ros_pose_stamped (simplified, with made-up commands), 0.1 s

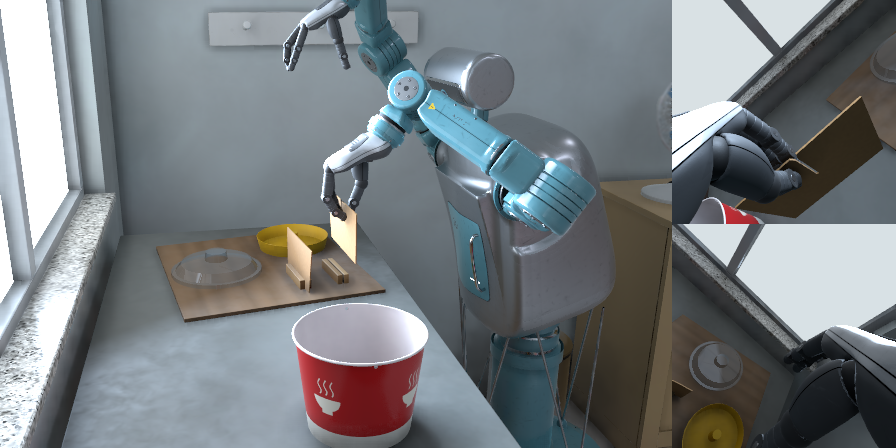R 507 -45 429, 0 0 -100, 100 0 0, 96, tips 15 -12 123, 21 106 124, 4 106 125. L 528 329 219, 2 0 -100, -100 -9 -2, 0, tips 15 -42 124, 24 -53 125, 6 -53 125. Base. Camera 774 1476 574, -19 -93 -31, -98 20 0
right_pose: {position: {x: 0.5070, y: -0.0451, z: 0.4286}, orientation: {x: -0.707, y: -0.707, z: 0.000, w: 0.000}}
right_gripper: {position: 0.0960}
right_thumb: {thumb_x: 0.0150, thumb_y: -0.0120, thumb_z: 0.1231}
right_index: {index_x: 0.0212, index_y: 0.1056, index_z: 0.1243}
right_middle: {middle_x: 0.0040, middle_y: 0.1063, middle_z: 0.1253}
left_pose: {position: {x: 0.5281, y: 0.3293, z: 0.2189}, orientation: {x: -0.738, y: 0.675, z: -0.008, w: 0.008}}
left_gripper: {position: 0.0000}
left_thumb: {thumb_x: 0.0149, thumb_y: -0.0416, thumb_z: 0.1237}
left_index: {index_x: 0.0235, index_y: -0.0531, index_z: 0.1250}
left_middle: {middle_x: 0.0059, middle_y: -0.0533, middle_z: 0.1245}
base: {forward: 0.0000, left: 0.0000, turn_left: 0.000}

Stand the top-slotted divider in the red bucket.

right_pose: {position: {x: 0.5068, y: -0.0454, z: 0.4286}, orientation: {x: -0.707, y: -0.707, z: 0.000, w: 0.000}}
left_pose: {position: {x: 0.5356, y: 0.3861, z: 0.2239}, orientation: {x: -0.731, y: 0.682, z: -0.010, w: 0.014}}
left_thumb: {thumb_x: 0.0179, thumb_y: -0.0602, thumb_z: 0.1160}
left_index: {index_x: 0.0212, index_y: -0.0431, index_z: 0.1207}
left_middle: {middle_x: 0.0054, middle_y: -0.0445, middle_z: 0.1201}
base: {forward: -0.0003, left: -0.0001, turn_left: 0.000}
